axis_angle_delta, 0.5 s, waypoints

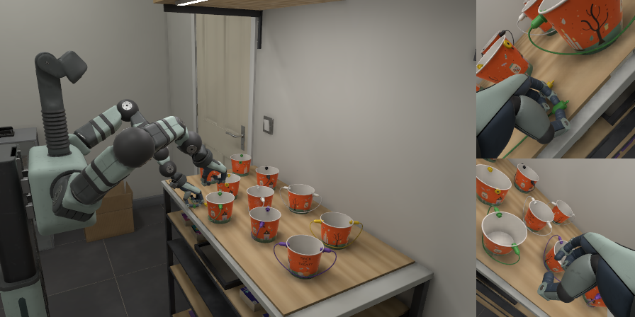R 495 -194 214, 0 17 -99, 100 0 0, 14, tips 14 21 90, 14 58 92, 6 37 62, -9 34 55. L 527 61 8, -2 -17 -98, -99 15 0, 1, tips 15 -28 90, 17 -47 91, 5 -36 59, -8 -34 53. Base. Camera 32 -1183 677, 46 83 -32, 88 -48 2

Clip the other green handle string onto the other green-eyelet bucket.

right position: 2.8 3.0 -0.1; rotation: -0.23 -0.54 0.81 16.6; gripper: 1.4; thumb: 0.0 0.0 0.0; index: 0.0 0.1 0.0; middle: 0.0 0.0 0.0; ring: 0.0 0.0 0.0
left position: 0.0 0.0 7.0; gripper: 0.0; thumb: 0.1 -1.1 -0.5; index: 0.1 1.0 -0.5; middle: 0.0 0.0 -0.4; ring: 0.0 0.0 -0.3
base: 0.0 0.0 0.0
